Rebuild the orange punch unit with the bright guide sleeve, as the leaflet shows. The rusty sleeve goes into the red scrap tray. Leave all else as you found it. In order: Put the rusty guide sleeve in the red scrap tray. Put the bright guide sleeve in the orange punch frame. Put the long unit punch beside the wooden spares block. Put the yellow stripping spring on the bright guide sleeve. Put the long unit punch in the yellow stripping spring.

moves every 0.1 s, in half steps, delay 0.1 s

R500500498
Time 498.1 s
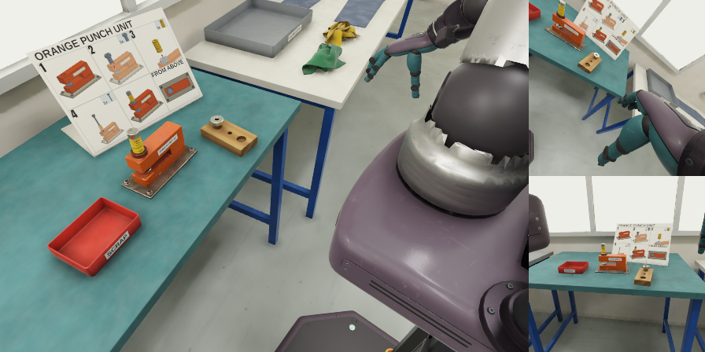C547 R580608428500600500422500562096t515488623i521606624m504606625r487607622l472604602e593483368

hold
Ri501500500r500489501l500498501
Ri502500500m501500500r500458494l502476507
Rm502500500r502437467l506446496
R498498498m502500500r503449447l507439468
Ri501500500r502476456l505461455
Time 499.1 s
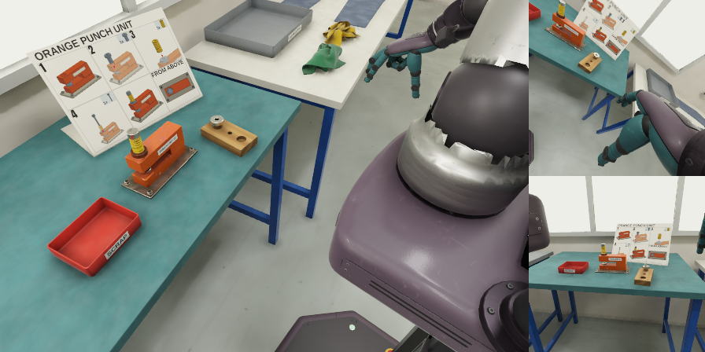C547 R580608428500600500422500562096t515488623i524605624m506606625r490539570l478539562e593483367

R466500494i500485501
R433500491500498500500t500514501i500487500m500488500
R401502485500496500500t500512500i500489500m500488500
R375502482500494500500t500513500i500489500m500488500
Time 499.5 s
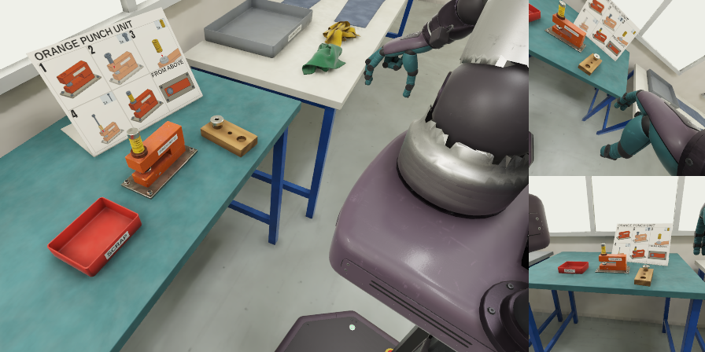C547 R574608427500600500421500562074t515502624i524589625m506593625r490540566l479539560e591482367

R360504478500494500500t500506500i500495500m500488500
R354502478500494500500t500505500i500496500m500495500
R352502478500494500500t500501500i500499500m501500500
R352502478t500511499i500494499m500497499r500500498l500500499
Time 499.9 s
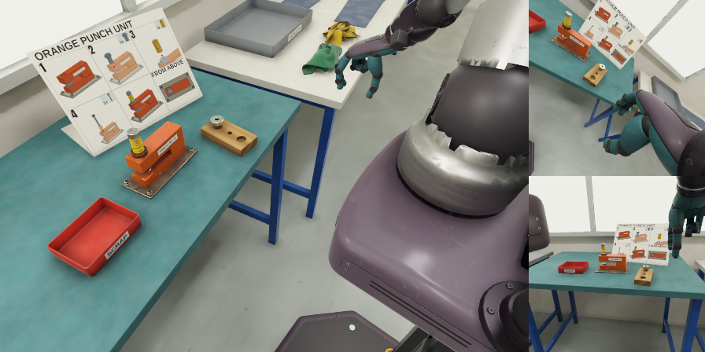C547 R552609424500600500420500559054t515511624i524580625m506581625r490540566l479539560e585481369

R352502476500494500500t500502500i500499500m500498500r500500499
R360502478t501510499i500495500m500493499r500500499l500500499e490520535
R369502480502494500500t500497500i500502500m500500501r500500501l500500501e490524539
R377502480i500502500m500501500l500500501e458514536
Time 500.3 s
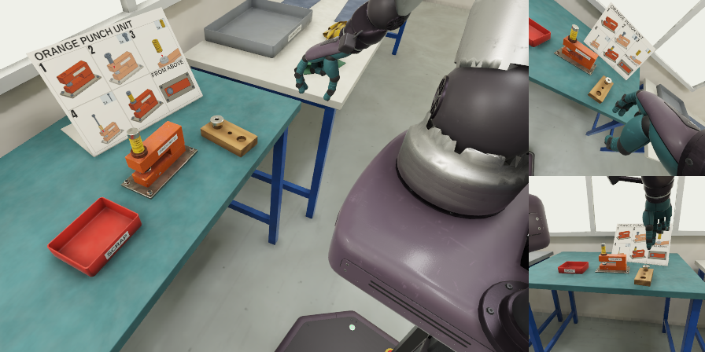C547 R529610421501600500418501557043t515519624i524576625m506577625r490540565l479539559e582483374

R373502480500494500500e405500524
R365502479e360490509
R356502478500494502500e338490494
R352500478
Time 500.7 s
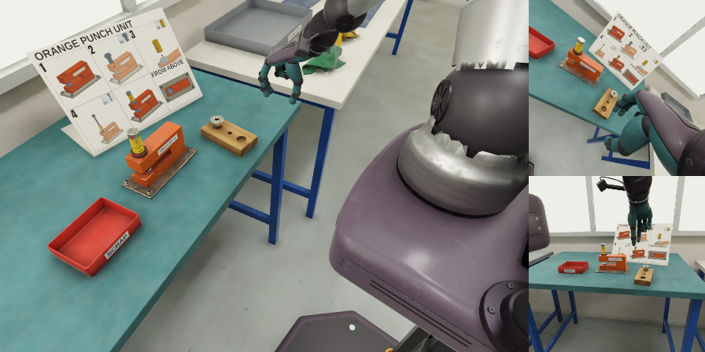C547 R508611418501600499416501555049t515515624i524579625m506579625r490540566l479539560e565483377

R354500478502494502500
R353500480502494500500
R353502480502494500500
R353504480500494500500
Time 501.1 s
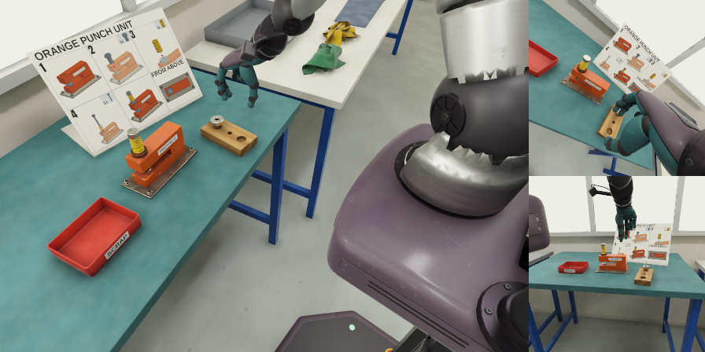C547 R484611415500600500415500552050t515515624i524579625m506579625r490540566l479539560e544485375

R354506478500494500500
R354510478500494500500
R354512478502492502500
R356516478502492502500
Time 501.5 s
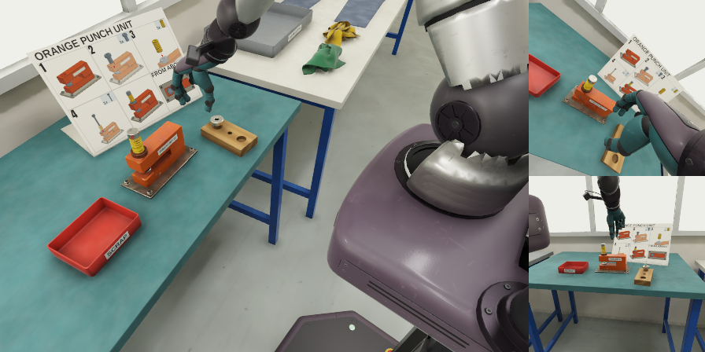C547 R460613411501600499413501549050t515515624i524579625m506579625r490540566l479539560e530491376

R358524478
R363534481
R383548483e412572498
R411564488e414572493
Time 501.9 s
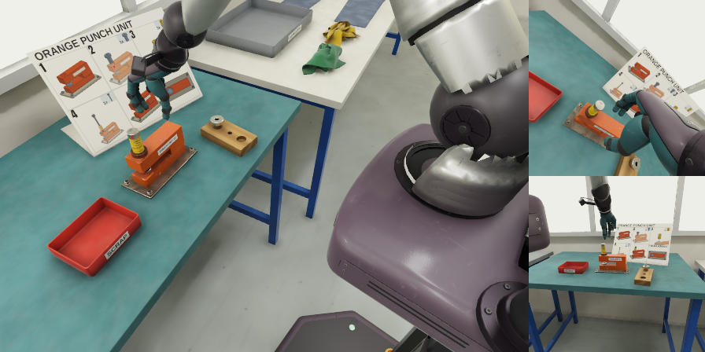C547 R437617408500600500411501546050t515515624i524579625m506579625r490540566l479539560e517501377

R447584492e419570483
R476596495e424568478
R494590499e436560477
R500570500e450546482
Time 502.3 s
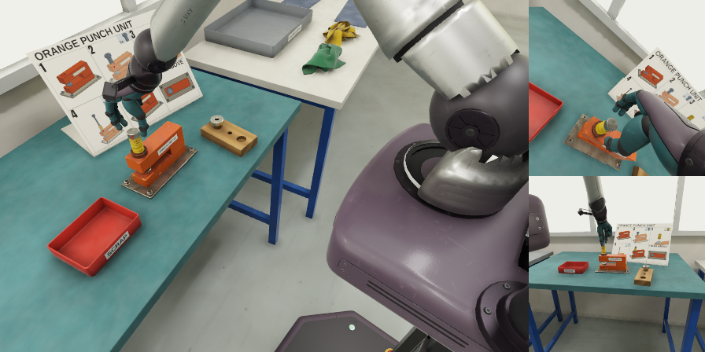C547 R427630407500600500411500546050t515515624i524579625m506579625r490540566l479539560e505512375

R502544500500498500500e469534487
Re485518494
R504508500
hold
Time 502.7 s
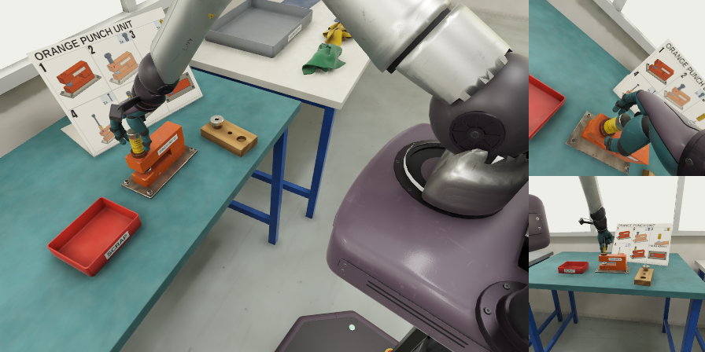C547 R427638407500600500411500546050t515515624i524579625m506579625r490540566l479539560e501516373

hold
hold
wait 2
R506498499
Re499498494
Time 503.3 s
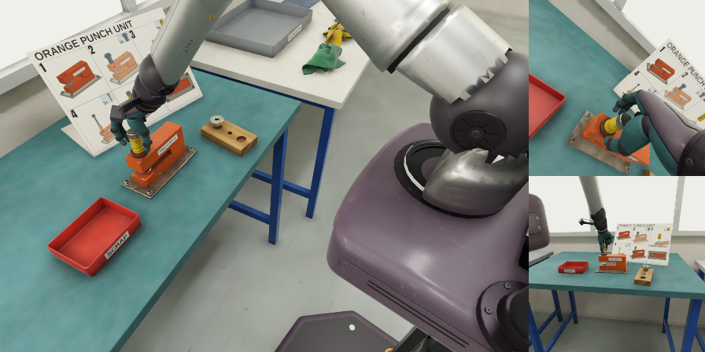C547 R427638407500600500411501545050t515515624i524579625m506579625r490540566l479539560e501516373

R506498499e498500496
Re500500498
Re502502502
Re502502502
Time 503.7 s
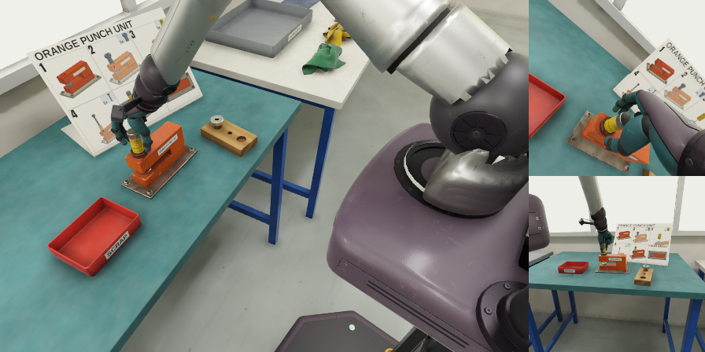C547 R427638407500600500411500545050t515515624i524579625m506579625r490540566l479539560e501516372

Re502502502
Re486500480
hold
hold
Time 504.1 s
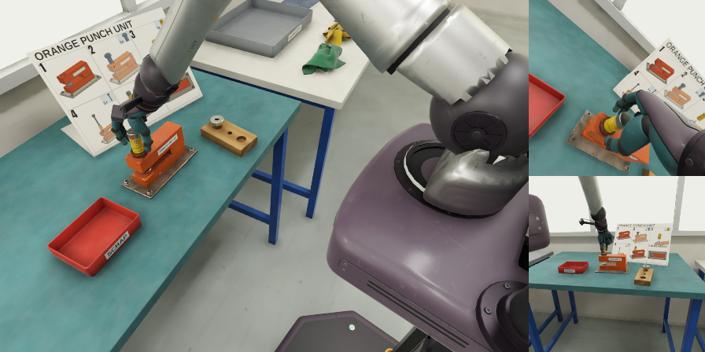C547 R427638407500600500411500545050t515515624i524579625m506579625r490540566l479539560e500515371

hold
hold
hold
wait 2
Re491502489
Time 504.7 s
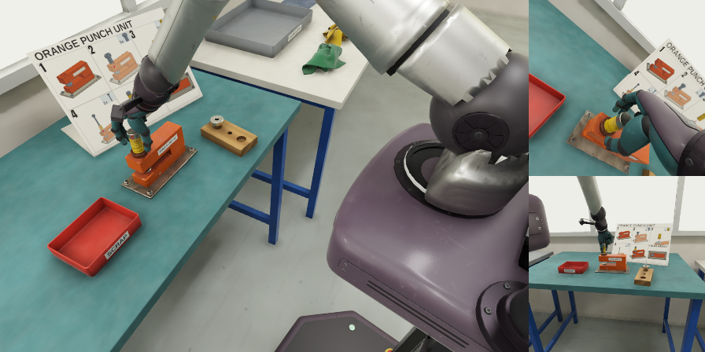C547 R427638407500600500411501545050t515515624i524579625m506579625r490540566l479539560e499515370

hold
hold
R504500496
hold
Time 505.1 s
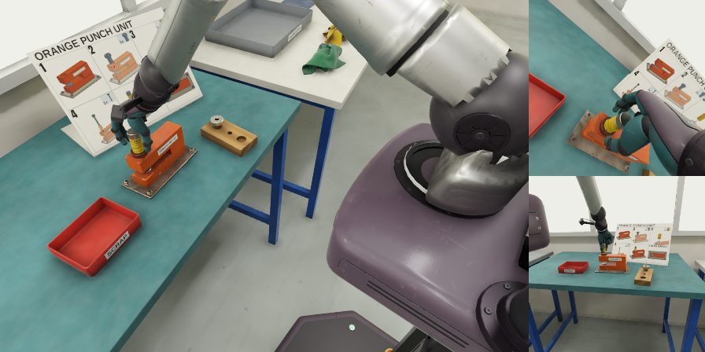C547 R427638407500600500411501545050t515515624i524579625m506579625r490540566l479539560e498515368

hold
hold
R506510501t500501500
R506522501t500508500i500496500m500497500r500500499l500500499
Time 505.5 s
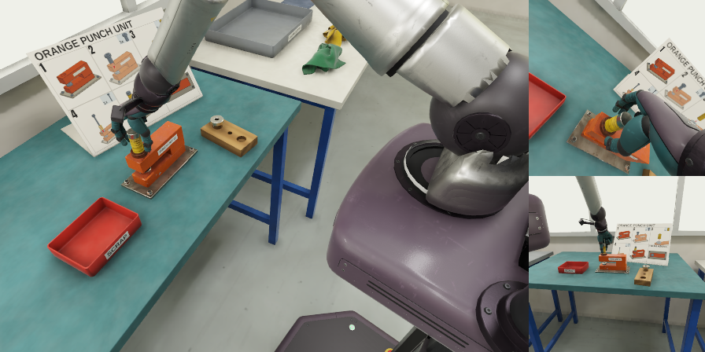C547 R428638407501600500411501545049t515515624i524579625m506579625r490540566l479539560e498516368

R506530501t500505500m500496500r500500499
R504530500t500504500i500495500m500495500r500501500
R504520500t500503500i500495500m500495500r500500501l501500500
R504510502i500495500m500495500
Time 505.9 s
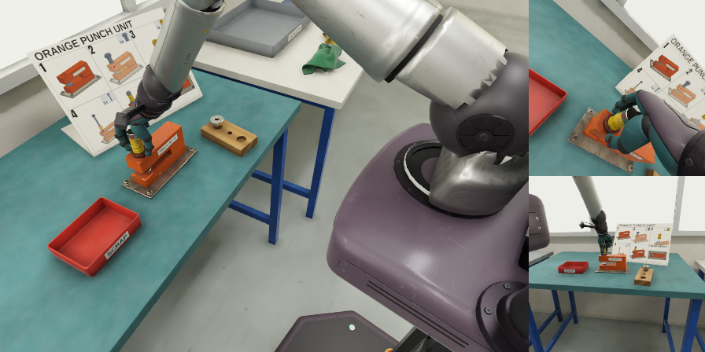C547 R428643407501600500411501545038t515520624i524574625m506574625r490541566l479539559e494519364

Rt500503500i500495500m500496500
Rt500499500i500501500m500496500
Ri500501500m500496500
Rt500507499i500496499m500498499r500500499
Rt502521495i499488497m500492497r500500497l500500498
Rt503532490i498483496m499486495
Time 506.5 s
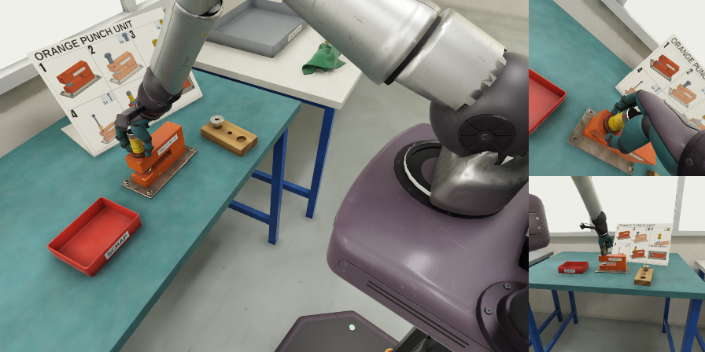C547 R428643407500600500411500545033t515522624i524571625m506570624r490540565l479539559e493520364

Rt503532489i498483496m499485495r500500497l500500497
Rt503532489i498482495m499485495r500500497
Rr500500497l501501498
R504492498i498481495r500500497l501501498
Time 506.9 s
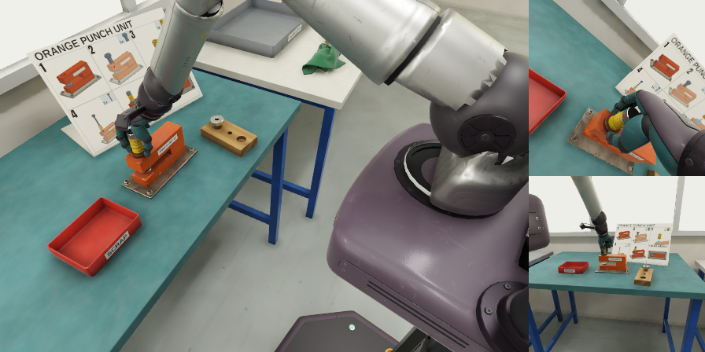C547 R428643407500600500411500545031t515524624i524571625m506569624r490540562l479540556e493520364

R506472499r500500497l500501498
R504450498
R504426498r500501497l500500498e534446506
R500420486e519446478
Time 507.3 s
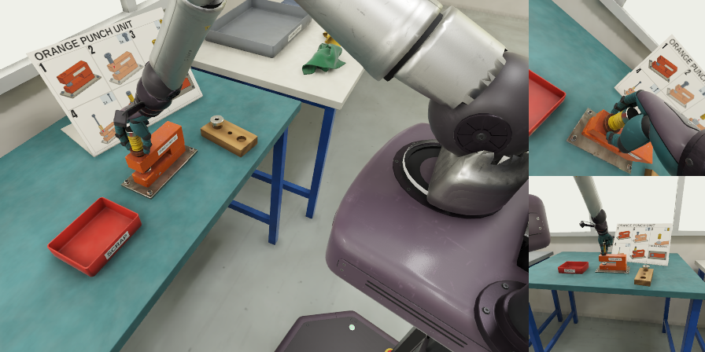C547 R428638407500600500411501546031t515524624i524570626m506569625r490540559l479540553e497515366

R494430461l500501498e502452450
R482454428e490464441
R471478396r499501499e498476464
R465498375e502492496
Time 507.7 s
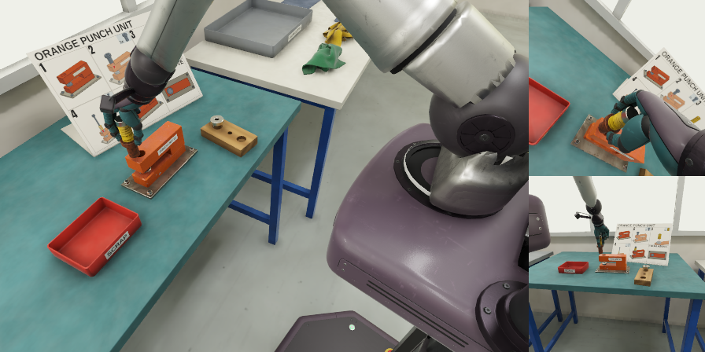C547 R425629398500600500411500546031t515524624i524570626m506569625r490541557l478541552e498508360

R463512365e497506506
R463520363r500502499e485518492
R463528359500500500500e469526472
R462536367
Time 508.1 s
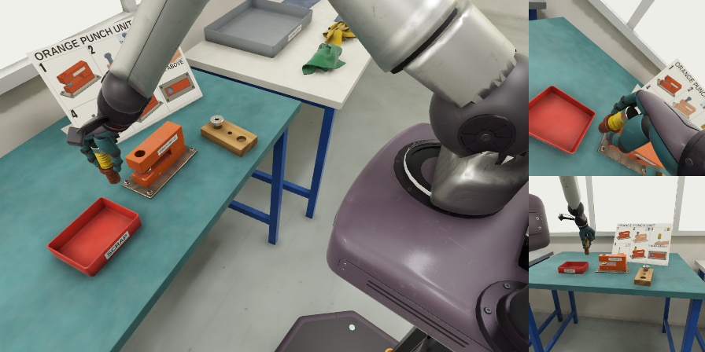C547 R418633377501600500411501546031t515524624i524570626m506569625r490543556l478542551e496510359

R467548382
R475554413
R488554448
R496542477
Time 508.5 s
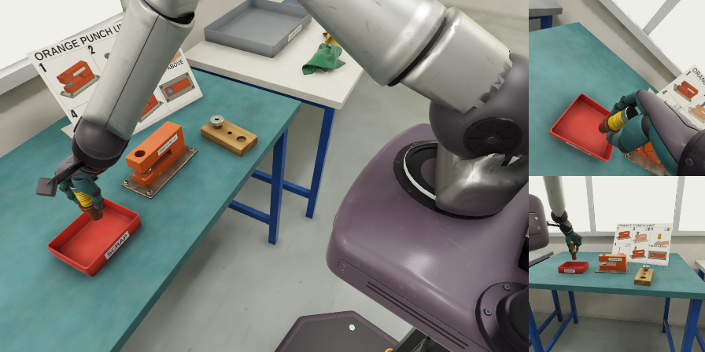C547 R413641360501600500411500546031t515524624i524570626m506569625r490543556l478542551e490517354

R503524494
R504510498
hold
hold
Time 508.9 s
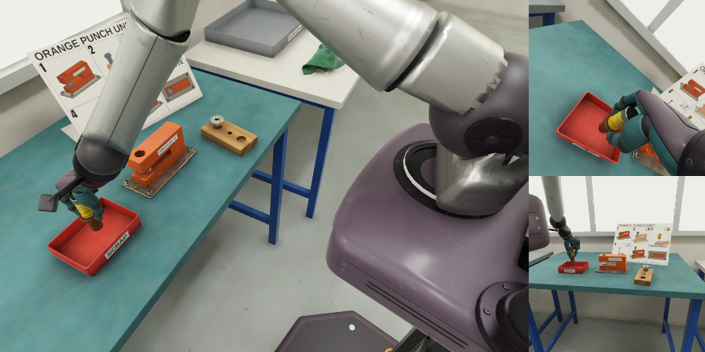C547 R413645359500600500411500546031t515524624i524570626m506569625r490543556l478542551e489520355

hold
hold
hold
hold
R504494502
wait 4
R502512500
R502528500498500502500
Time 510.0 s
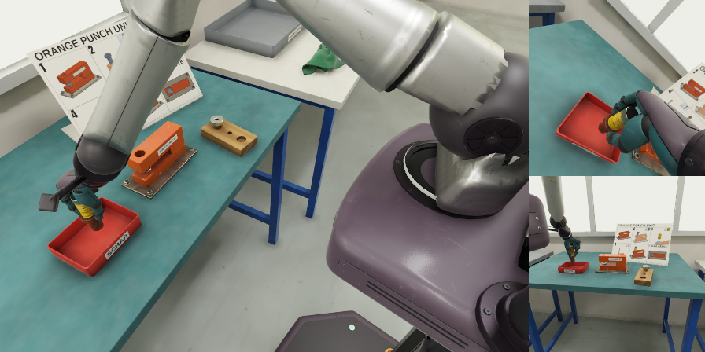C547 R413645360500600500411500546031t515524624i524570626m506569625r490543556l478542551e489520355

R504546500496500504500
R504550500
R506546501
R504534500498500504500
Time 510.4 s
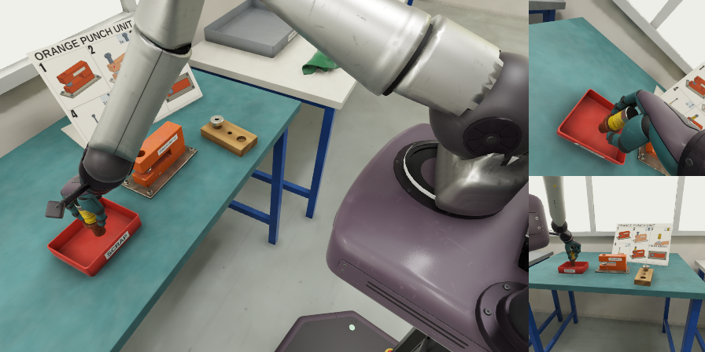C547 R413653360499600498411500546031t515524624i524570626m506569625r490543556l478542551e487527358

R502522500
R504514500
hold
Ri497481494m500486495
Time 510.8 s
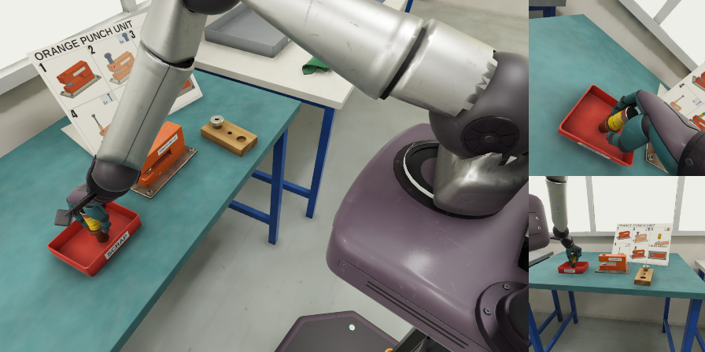C547 R413657360498600497411500546031t515524624i524570626m506569625r490543556l478542551e487531360

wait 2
R502500500t501516496i499490498m500493498
R502500500500498500500t500501500i501500500m500499500
Rt500498500i500502500m500502500
Rt500497500i500504500m500504500
Rt500491500i500509500m500510500r500499502l500499502
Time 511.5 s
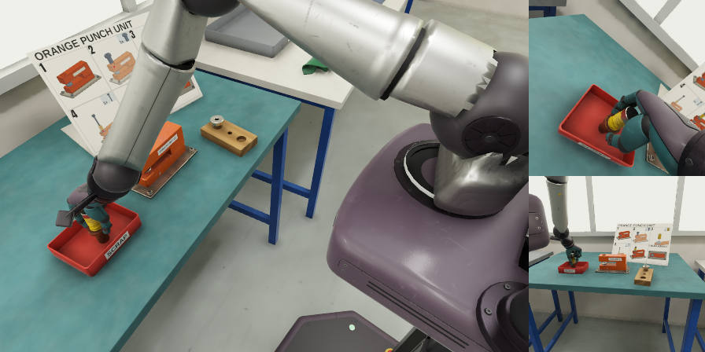C547 R413657360498600497411499545035t515521624i524572626m506571625r490543556l478542551e487531360

Rt500491500i500508500m500510500r500500504l500499504
Rt500494500i500504500m500506500r500499505l500499503
Rt500499500m500501500r500497504l501498503
Rr500497504l501498503
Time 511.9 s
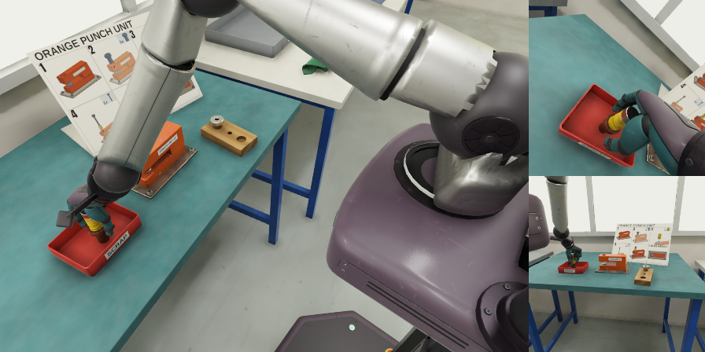C547 R413657360498600497411499545052t515513624i524580626m506580625r490542560l478540555e487531360

Rr500499504
R504486500
R504466500r500500502l500500502
R504436500r500500502
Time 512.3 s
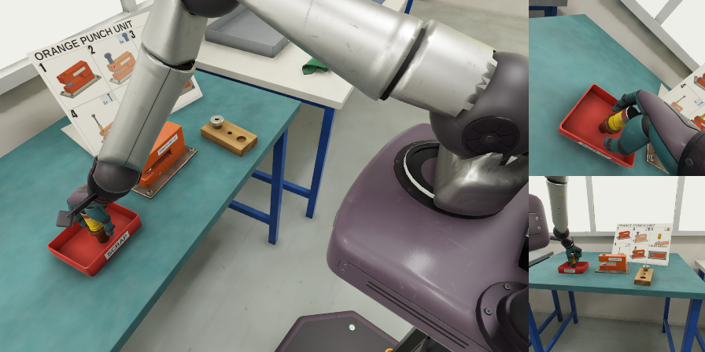C547 R413657360498600497411500545051t515514624i524579626m506579625r490540565l479538558e487530360

R504408498e519422474
R504400500l500501501e521416470
R506410503e521426472
R514434520e522444486
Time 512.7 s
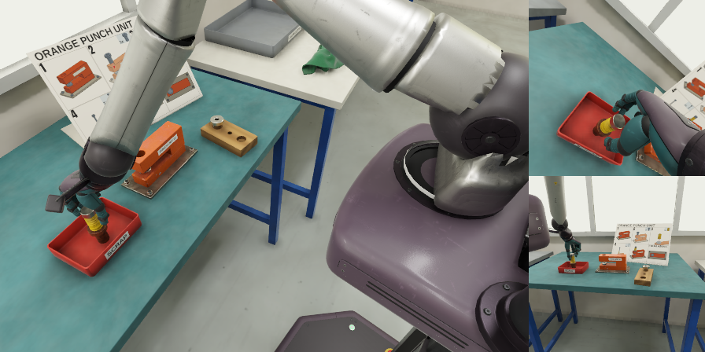C547 R413643360498600498411499545051t515514624i524579626m506579625r490540566l478539559e491517356

R529456543e527460513
R546472574e538472542
R563484602500504498500e547480568
R573492619500506498500e555488581
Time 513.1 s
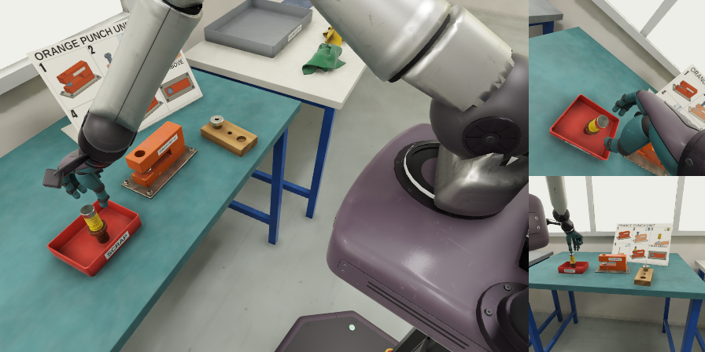C547 R417636367498600498411499545051t515514624i524579626m506579625r490540566l478539560e496512361

R579496625e561494587
R580500630502506500500
R580500630502506500500
R582502630502506500500
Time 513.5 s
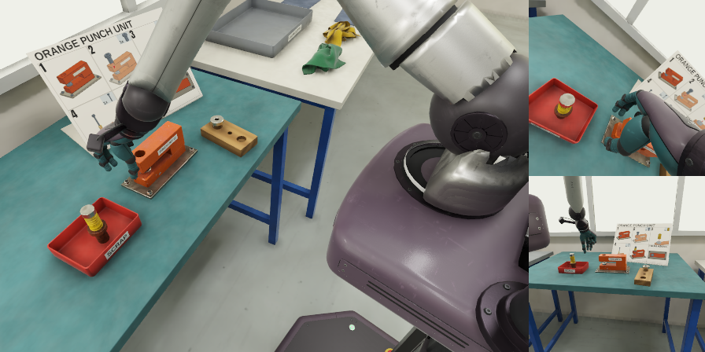C547 R429636387499600498412500548051t515514624i524579626m506579625r490540566l478539560e506511375

R580502630500506500500
R580502630500506500500
R580500632
R580500630500504498500
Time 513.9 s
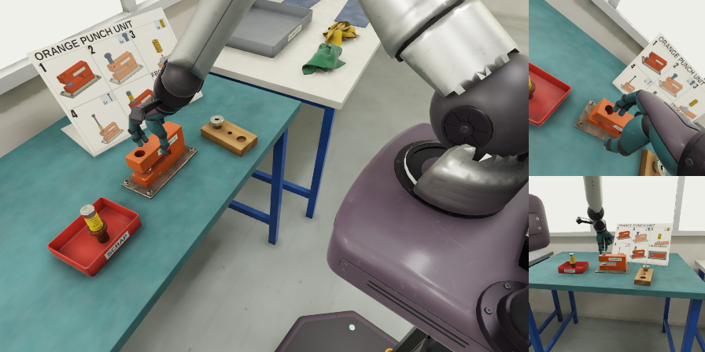C547 R441636408499600499414500551051t515514624i524579626m506579625r490540566l478539560e518512387

R580502630500506498500
R580502630502506498500
R580504630502506500500
R580508628502506500500
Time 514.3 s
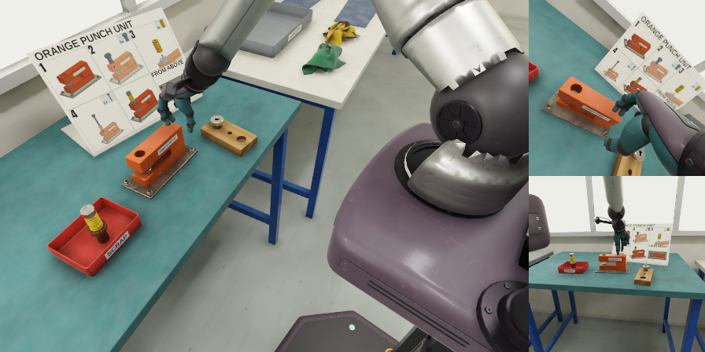C547 R454637429500600499415500553051t515514624i524579626m506579625r490540566l478539560e527514394

R579516627502506500500
R574534617502506498500
R563554604e526570541
R548566576e518576536
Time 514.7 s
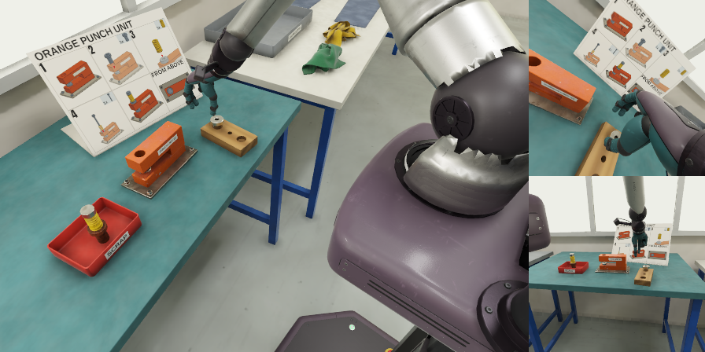C547 R466640450500600500417500556051t515514624i524579626m506579625r490540566l478539560e534522401

R529566545e513568528
R514550520
R506530505
hold
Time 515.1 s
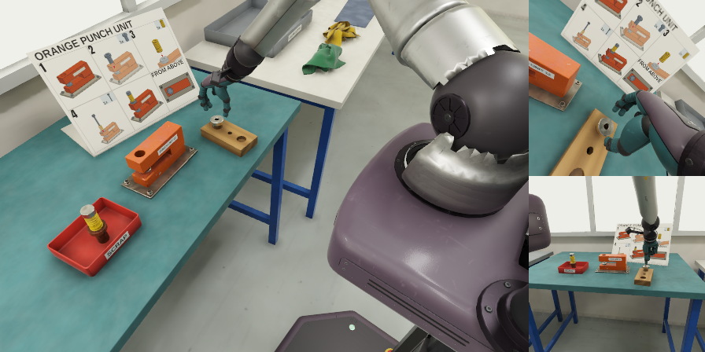C547 R471650458500600500417500556051t515514624i524579626m506579625r490540566l478539560e536531405

hold
hold
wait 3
R498500496
hold
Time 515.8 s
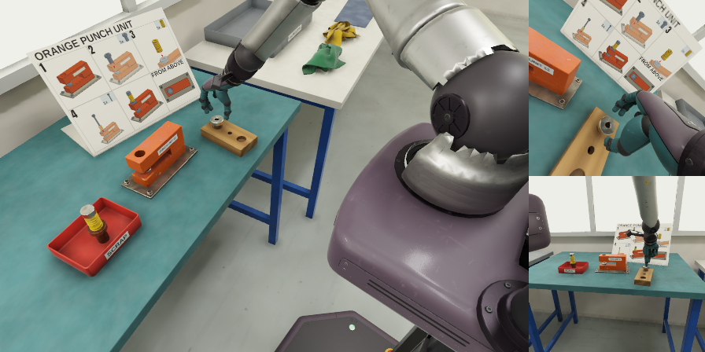C547 R471651458500600500417500556051t515514624i524579626m506579625r490540566l478539560e536532405

hold
R500498496
hold
hold
hold
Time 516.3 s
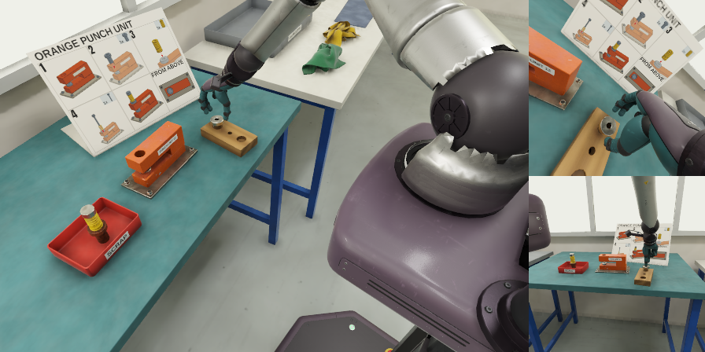C547 R470651457500600500417500556051t515514624i524579626m506579625r490540566l478539560e536532405

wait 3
R502510498t500503500i500498500m500499500
R502520500t501509499i499495499m500496499r500500498l501500498
R502530500t500505500i500495500m500495500r500500499l501500500
R502530500t500504500i500495500r500500501
R500520498t500502501i500496501m501496501r500500501l500500501
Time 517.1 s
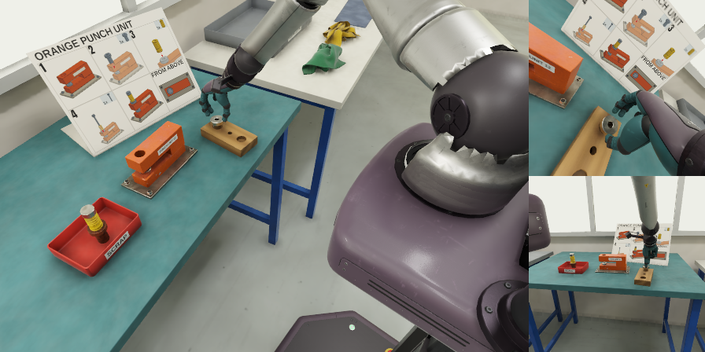C547 R470655458500600500417500556040t515520624i524575625m506575625r490540565l479539559e536535406

R500510498t500503500i500495500m501496500
Rt500504500i500494500m500495500
Rt500499500i500498500m500495500
Rt500499500m500495500
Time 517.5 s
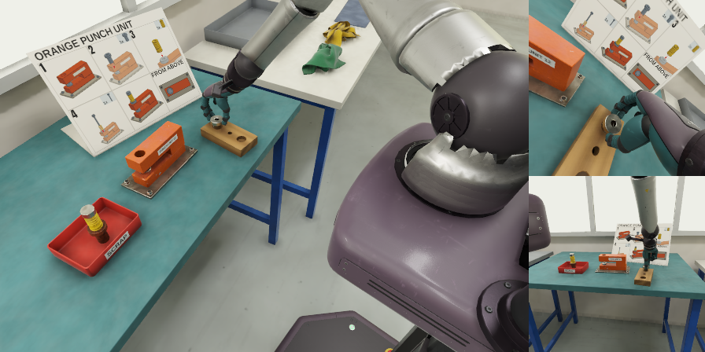C547 R470657458500600500417500556035t515521625i524571626m506570625r490540566l479539560e536537407

Rt500502500i500496499m500499500
Rt501512498i499492498m500497499r500500498l500500499
Rt502520496i499490498m499495498r500500497l500500497
Rm500494498r500500497l501500497
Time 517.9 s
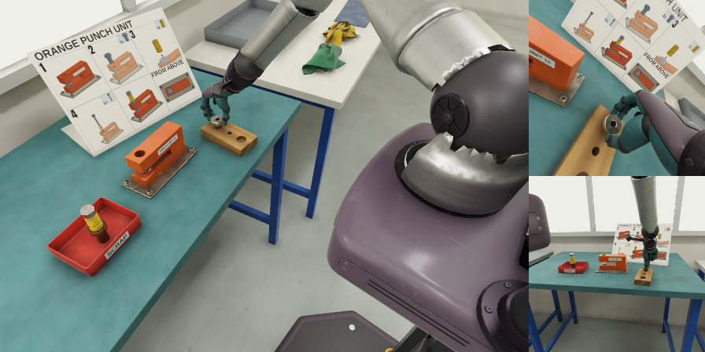C547 R470657458500600500417500556033t515521625i524570626m506569625r490540565l479539559e536537407

Ri499489498m500493498r500500497
R502488498r500500497l501501498
R502470498r500500497l500500498
R500446498i498489497r500500497l500500498
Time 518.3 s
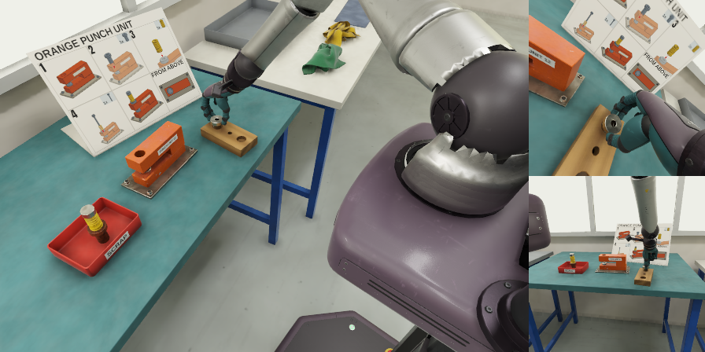C547 R470656458500600500417500556032t515522624i525570626m507568625r490540562l479540556e537536406

R498422496t502520495i498488497m499492497r500500497l500500498
R491400487t502522494i498487496m499491496l500501498
R481384474t503524493i498486496m499490496r500501498l500501498
R465382454r500501498l500501498
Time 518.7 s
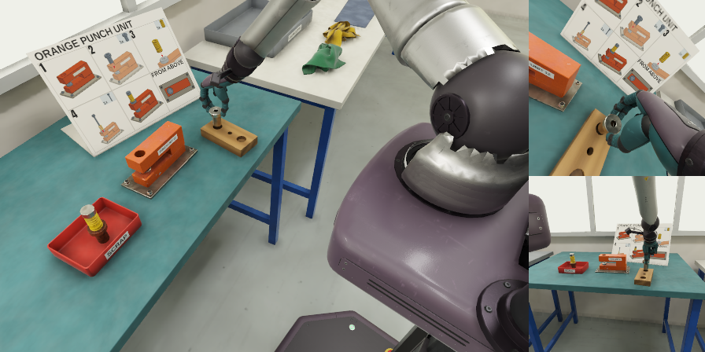C547 R470644457500600501417500556031t515522624i524569626m506568625r490540559l479540553e535524402

R447394434498498500500m500491497
R431416414498494500500r499501499l500501499
R420440403500492500500
R413460394500490500500
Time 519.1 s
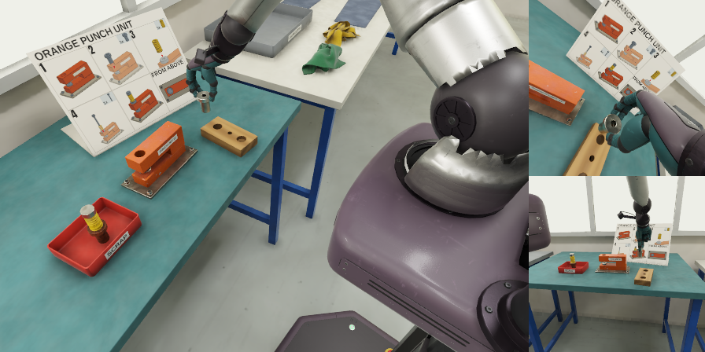C547 R461628446500600500416500555031t515522624i524569626m506568625r490541557l478541551e528510392

R411478392500490500500r500502499
R410488389500490500500
R410498387500490500500
R410500389500490500500
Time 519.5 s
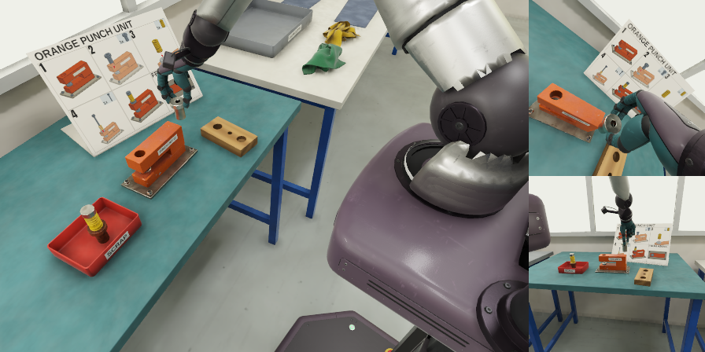C547 R446625429500600500414500550031t515522624i524569626m506568625r490543556l478542551e517506382

R412504390500492500500
R422508403500492500500
R436514421
R458520445
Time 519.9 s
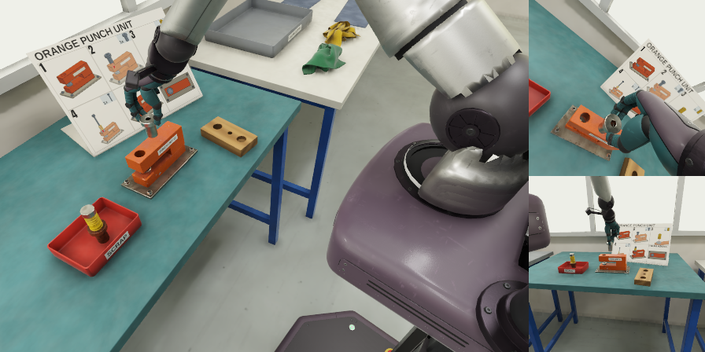C547 R432626412500600500411500546031t515522624i524569626m506568625r490543556l478542551e506507371

R479526470
R493526487
R500518498
hold
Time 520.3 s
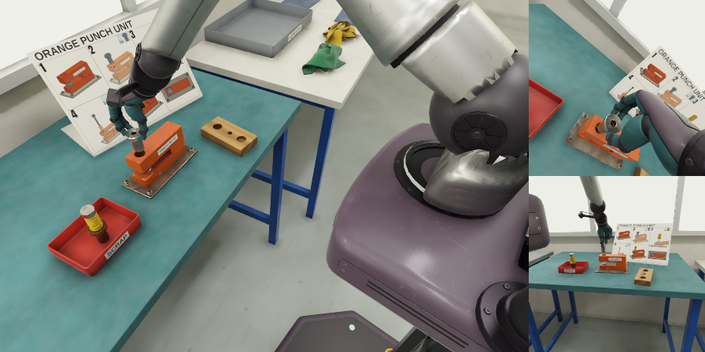C547 R428631407500600500411500545031t515522624i524569626m506568625r490543556l478542551e503510370

hold
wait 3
R504498500
R506498503
hold
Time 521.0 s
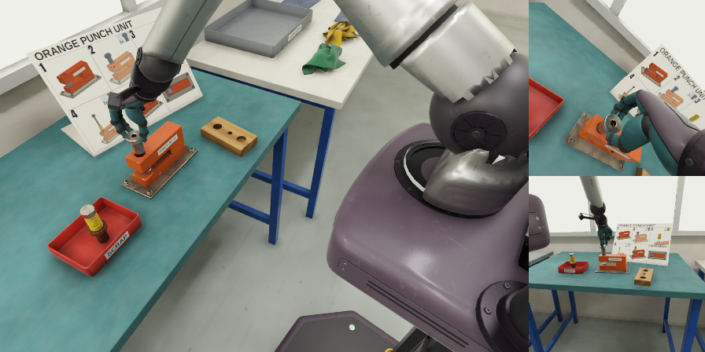C547 R428631407500600500411500545031t515522624i524569626m506568625r490543556l478542551e503511371

hold
hold
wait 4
R502498500498500502500
R500500500496500502500
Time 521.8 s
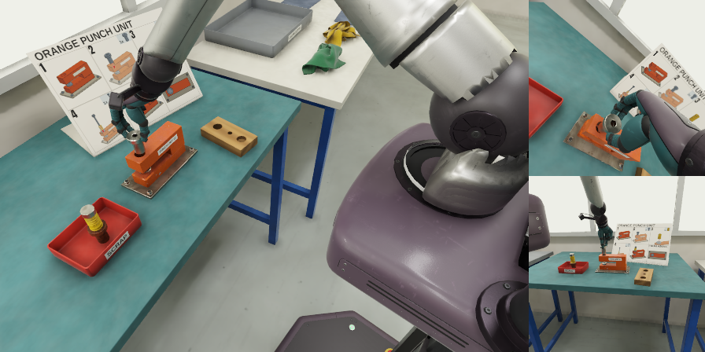C547 R428632407500600500411500545031t515522624i524569626m506568625r490543556l478542551e503511371

R500506502494500501500
R500508502
R502510502
R502512500
